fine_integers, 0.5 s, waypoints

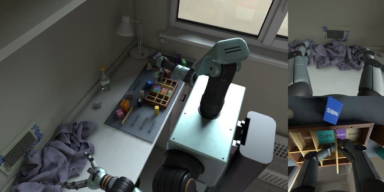R 457 -590 79, -9 -9 -99, 1 -100 9, 0, tips 0 -8 144, 12 6 146, -12 7 146. L 481 246 315, 98 0 -19, 0 -100 0, 126, tips 0 75 145, 12 -74 147, -12 -74 147. Base. Camera 42 474 1210, 30 -60 -74, -90 -44 -1
45653,-59010,7922,30458,127,-1418,0,0,-768,14402,1152,649,14612,-1151,676,14608,48133,24642,31487,24233,-17,19948,12610,0,7515,14544,1152,-7409,14653,-1152,-7409,14653,0,0,0

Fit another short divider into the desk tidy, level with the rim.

45560,-59239,7350,30416,138,-1739,0,0,1832,12802,1152,-1923,13131,-1151,-1924,13108,48111,24628,31501,24219,-2,19946,12610,0,7516,14543,1152,-7410,14652,-1151,-7410,14652,4,3,-2
